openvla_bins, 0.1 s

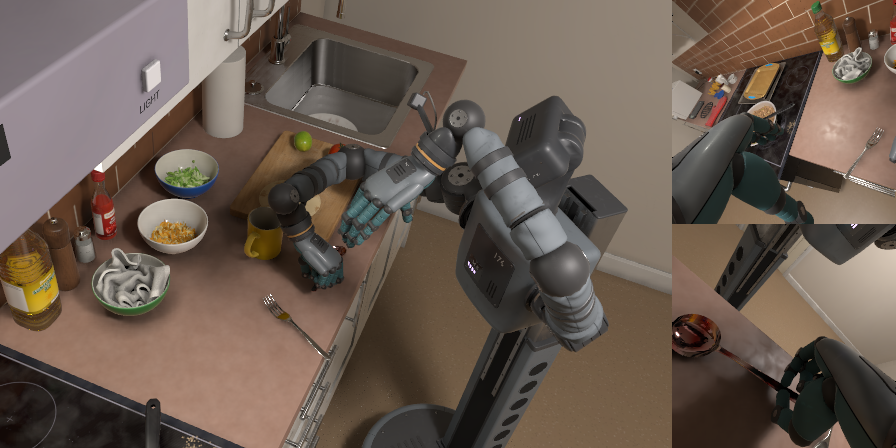R -36 132 1476, -17 79 58, 92 33 -19, 0, tips 17 35 106, 19 54 107, 6 44 67, -10 42 59, -22 41 54. L 67 -1 1123, -12 73 68, 90 -20 38, 96, tips 15 12 123, 21 -106 124, 4 -106 125, -13 -107 122, -28 -104 102. Camera 1116, 12 -73 -68

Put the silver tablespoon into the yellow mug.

129 121 125 116 126 133 0 128 128 128 128 128 128 128 128 128 128 128 128 128 128 128 128 128 128 128 128 128 255 128 128 128 128 128 128 128 128 128 128 128 128 128 128 128
